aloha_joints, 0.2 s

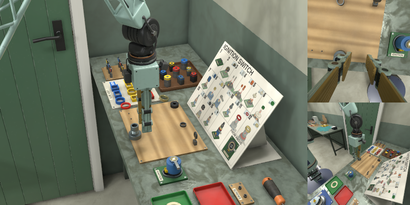R joints -36 40 109 -1 31 39, 624 425 111, 1 -1 -100, -4 -100 1, 42. Torso joints 162. Base. Camera 348 -676 938, 23 80 -55, 96 -28 -2
[-0.625, 0.698, 1.908, -0.019, 0.536, 0.682, 0.24, 0.162, 0.000, 0.000, 0.000]

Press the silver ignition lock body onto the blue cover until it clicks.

[-0.662, 0.710, 1.888, -0.002, 0.541, 1.013, 0.24, 0.162, 0.000, 0.000, 0.000]
